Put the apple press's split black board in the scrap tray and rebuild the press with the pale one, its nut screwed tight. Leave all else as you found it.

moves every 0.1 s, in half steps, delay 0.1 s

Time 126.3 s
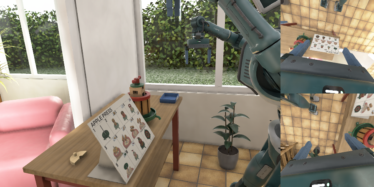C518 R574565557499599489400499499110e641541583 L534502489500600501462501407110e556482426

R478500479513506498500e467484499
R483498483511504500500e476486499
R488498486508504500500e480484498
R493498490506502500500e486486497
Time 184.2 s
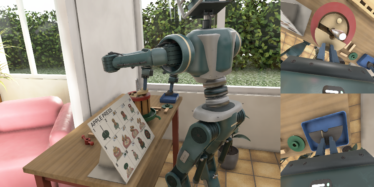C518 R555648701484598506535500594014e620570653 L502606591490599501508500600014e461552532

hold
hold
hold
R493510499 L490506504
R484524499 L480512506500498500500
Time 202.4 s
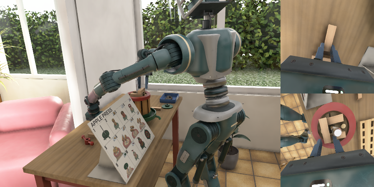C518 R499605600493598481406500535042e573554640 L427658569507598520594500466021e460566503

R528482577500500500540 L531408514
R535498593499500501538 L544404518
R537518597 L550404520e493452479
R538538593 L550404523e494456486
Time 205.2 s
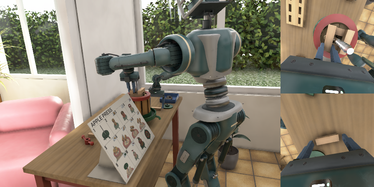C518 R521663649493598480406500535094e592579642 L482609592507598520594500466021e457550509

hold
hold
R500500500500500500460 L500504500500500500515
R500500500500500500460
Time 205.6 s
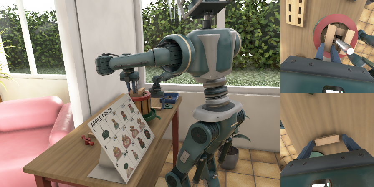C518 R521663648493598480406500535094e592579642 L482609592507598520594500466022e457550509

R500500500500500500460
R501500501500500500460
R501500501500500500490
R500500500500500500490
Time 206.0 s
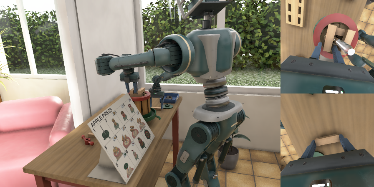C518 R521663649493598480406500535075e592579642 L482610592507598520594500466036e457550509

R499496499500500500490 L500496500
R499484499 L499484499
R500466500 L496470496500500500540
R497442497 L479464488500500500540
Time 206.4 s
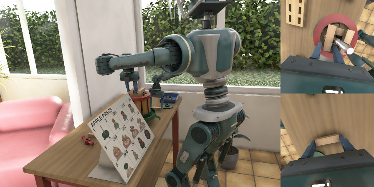C518 R521661648493598480406500535075e593578644 L481607592507598520594500466036e456548509

R494420492 L459466477500500500540
R490408479 L434480461500500500540
R483404469 L419498449500500500540
R480402464 L411516448
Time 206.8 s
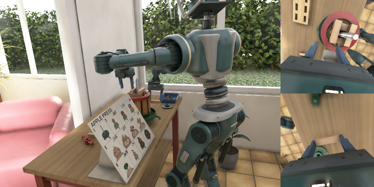C518 R519643645493598481406500535075e596569649 L470602585507598520594500466068e457547498

R478402462 L414530451
R480402464 L420546453
R480402464 L427560457e507508473
R477404461 L434572461499500499500e505512483
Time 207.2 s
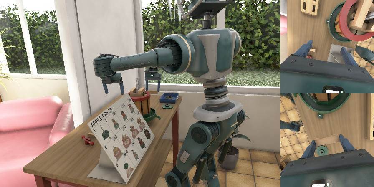C518 R514621637493598481406500535075e593560651 L452610575507598520594500466095e459549489

R475408457 L441578466e504516490
R468416447 L444582466e503518497
R461430434 L443580467
R453452424 L443580467
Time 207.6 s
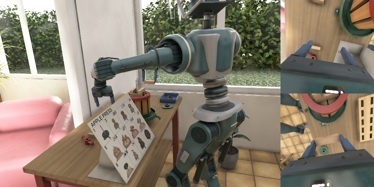C518 R508602627493598481406500535075e585551649 L439627567508598519594499466095e459553489

R448472416 L443582467
R445490413 L444580468
R448500419 L449572470
R462504438 L461554477
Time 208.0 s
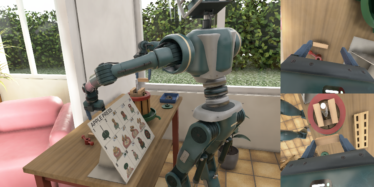C518 R497597608493598481406500535075e571549639 L426645560508598519594499466095e460560493

R475504459 L477534486
R487502482 L489516495
hold
hold
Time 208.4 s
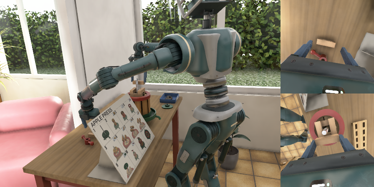C518 R492597601493598481406500535075e567549636 L421652557507598519594500466095e460562495

hold
R501512501 L500510500
R501526501 L501524501
R500530500 L500538503
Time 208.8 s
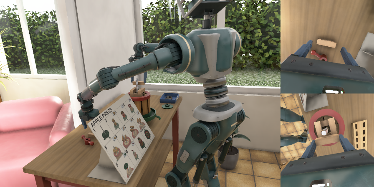C518 R492600601493598481406500535075e568551636 L422654557507598519594500466095e460564496

R500528500 L499544501500502500500
R500518500 L499538501
L500528500
R499506501 L500516500
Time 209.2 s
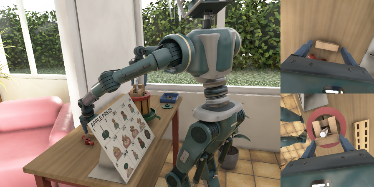C518 R492603601493598481406500535075e568552636 L421662557507598519594500466095e461568500

L500508500
hold
hold
R500506500500500500515 L499500501500500500460
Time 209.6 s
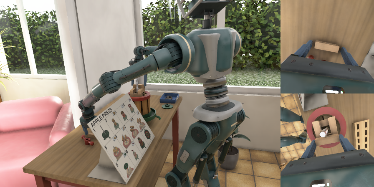C518 R492603601493598481406500535075e568552636 L421663557507598519594500466095e461569501

L499500501500500500460
L500500500500500500460
L500500500500500500460
L500500500500500500460
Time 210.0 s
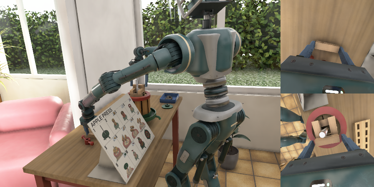C518 R492604601493598480406500535090e568553636 L421663557507598519594500466076e461569501

L500500500500500500490
R500496503 L500496500500500500490
R501484501 L500484500500500500490
R503470503500500500464 L500466500
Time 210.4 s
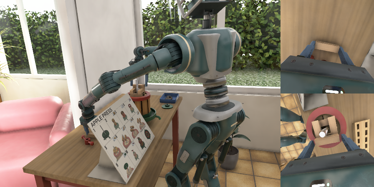C518 R492603601493598481406500535090e568552636 L421662557507598519594500466075e461568500

R517462517501502499500 L506442503
R533466535501506499500 L516424507
R552480556504512499500 L530416515
R565496571506514497500 L544414526
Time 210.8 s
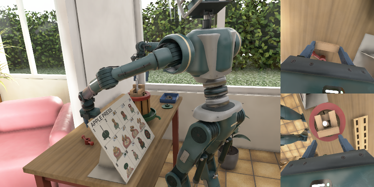C518 R499596609492598483408500539062e575549642 L425646559507598520594500466075e460560493

R571510577504514496500 L551412530
R571522577504514496500 L554412530e498460479
R566538572504516496500 L554414530
R559554568506518494500 L551414530
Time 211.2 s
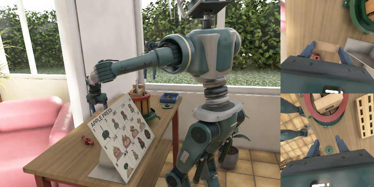C518 R514601625493599487413501550054e591551652 L436627566507598520594500466075e459552488

R552566564506516494500 L553414532
R546574559506516494500 L553414532500498500500
R543580556507516496500 L557418533
R542580554506516497500 L563422533
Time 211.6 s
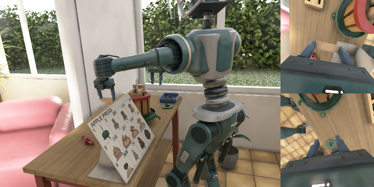C518 R525617638496600492420501560054e602557654 L449608573506598520594501467075e459547488

R543580553506516497500 L574436536
R543580553506514497500 L581450540
R542582554504514496500 L590470540e492488543
R540580553504516496500 L594486541e492488548
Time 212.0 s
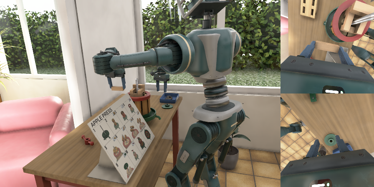C518 R534635650498600496428501569054e609563655 L466597581507598519594500466075e457544495

R542578552506516497500 L595496539
R539572549506514497500 L591502535
R529554536504510499500 L570504526
R517534522504506499500 L544504518
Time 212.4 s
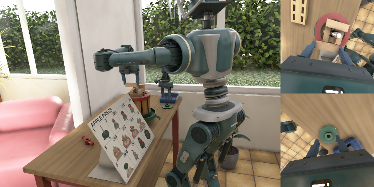C518 R542650660500600499435501576054e613569653 L485597588507598519594500466075e456544507

R507516510 L520502508
hold
R500500500 L500500500
hold
R500500500 L500502500
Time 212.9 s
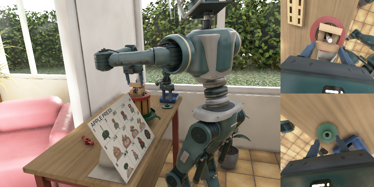C518 R543652662500600500436500577054e613570653 L488597590507598520594500466075e456544509

R500510500 L500512500
R500524500 L500524500
R500538500 L501530501
R499544501 L503528500
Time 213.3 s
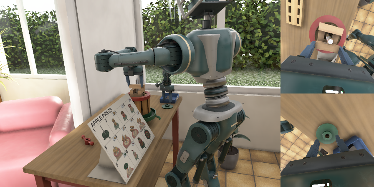C518 R543657662500600500436500577054e612572652 L488601590507598519594500466075e456546509

R500540500 L501518499
R500528500
R499516499 L500504500
R500506500
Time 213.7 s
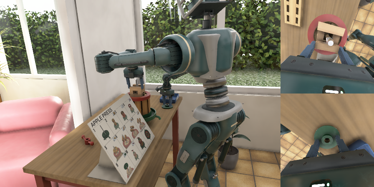C518 R543663662500600500436500577054e610575650 L488603590508598520594500466075e456547509

R500502500
hold
R500500500500500500460 L500504500499500501515
R500500500500500500460
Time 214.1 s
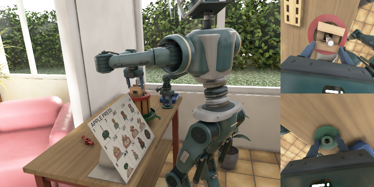C518 R543664661500600500436500577053e610575650 L488603590507598519594500466076e456547509

R500500500500500500460
R500500500500500500460
R500500500500500500464
hold
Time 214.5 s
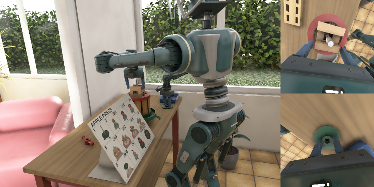C518 R543664661500600500436500577035e610575650 L488604590507598519594500466090e456547509

R500496500 L499498499
R500484500 L499482499
R499464501 L494466497500498500462
R494438497 L476464485500492500500
R490418487 L450470468499484499500
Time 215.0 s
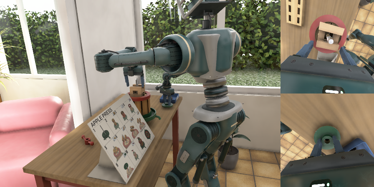C518 R543657661500600500436500577035e612572652 L486598588506598519595500469079e456545507

R480408475 L426482456496478499500
R471408464 L409496448493474499500
R467408460 L404512444493472499500e507496438
R465408458 L409526442494472500500e510500443
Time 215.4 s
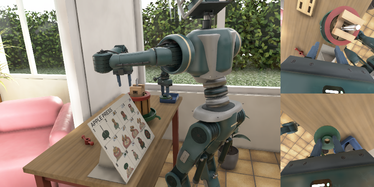C518 R538637654500600501436499577035e611564655 L467597577504599516599498487052e457544494

R465406458 L416540443494470500500e511506452
R467406457497500500500 L420554445493468499500e509510464
R467406457 L427568446493468499500
R465408458e465456499 L434574450494468500500
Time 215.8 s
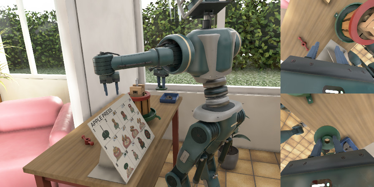C518 R530616645500600500436500577035e605556655 L449608565502599512599497511052e460546485

R465408458 L438578452494470500500
R467408457 L438580452494470500500
R465410455 L438580452493470499500
R461412451 L438580452494472500500
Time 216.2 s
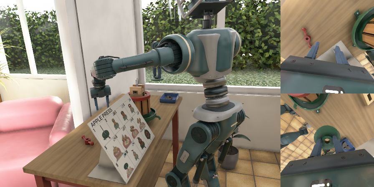C518 R523596636500600500436500577035e596546654 L435626555501600507594497534052e460550483

R455424443 L440580453494472500500
R447438434 L440578453494472500500
R441458426 L440576456494472500500
R436474422 L444572457494474500500
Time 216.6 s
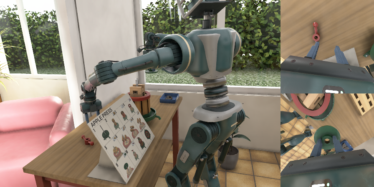C518 R511583622500600500436500577035e582539647 L422644544500600503584498554052e460555487

R434490419 L458556468496480501500
R435498418 L473536479496486501500
R436502419 L487516490
R441502426
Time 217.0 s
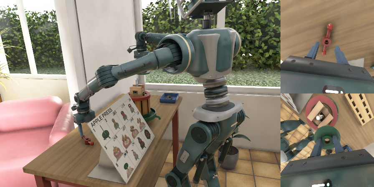C518 R497582604500600500436500577035e565538634 L415653539500600500578500563052e460560492

R455502443 L500498500501500501500
R471500464
R487498485
R497498497
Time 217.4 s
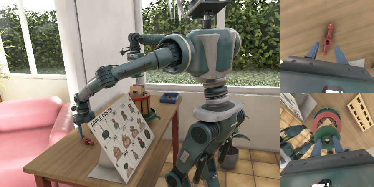C518 R490583595500600500436500577035e558537625 L415652539500600500578500563052e460560491

hold
hold
R500510500
R500524503
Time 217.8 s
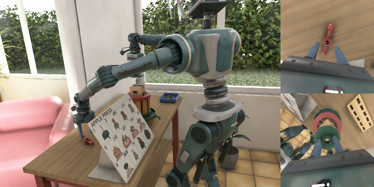C518 R490584595500600500436500577035e558538626 L415652539500600500578500563052e460560491

R500530503
R500526503
R501514501 L500500500
R501506504
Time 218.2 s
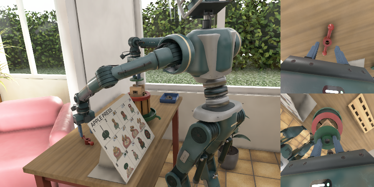C518 R490590595500600500436500577035e559541626 L415652539500600500578500563052e460560491

R500500503
hold
hold
R500514503 L500512500
R500532503 L500526500
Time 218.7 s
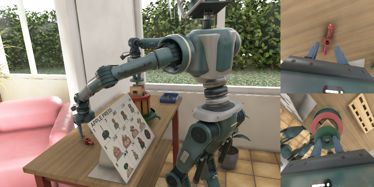C518 R490590595500600500436500577035e559542626 L415653539500600500578500563052e460560492

R500540503 L500540503
R501538504 L500544500
R501522504 L500540503
L500530500
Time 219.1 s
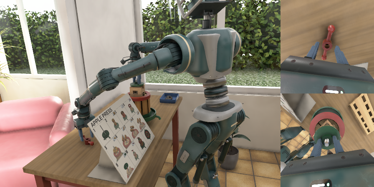C518 R490598595500600500436500577035e559545626 L415661539500600500578500563052e461565496

L500516500
L500506500
hold
hold
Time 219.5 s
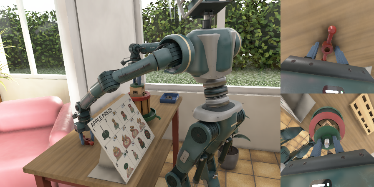C518 R490598595499600500436500577035e559545626 L415665539500600500578500563052e461567497

R501504504501500499515 L500500500500500500460
L500500500500500500460
L500500500500500500460
L500500500500500500462
